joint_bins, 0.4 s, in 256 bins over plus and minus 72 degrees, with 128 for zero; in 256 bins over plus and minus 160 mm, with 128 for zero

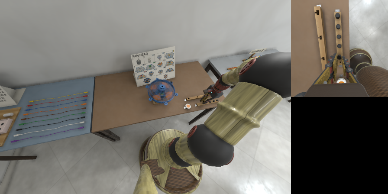R joints 49 4 35 99 1 42 38, 361 -378 60, 1 0 -100, -100 -5 -1, 15. Torso joints 116. Base. Camera 42 176 793, 51 -8 -86, -15 -99 0

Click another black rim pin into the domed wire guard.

113 119 122 131 128 140 165 0 128 128 128 128
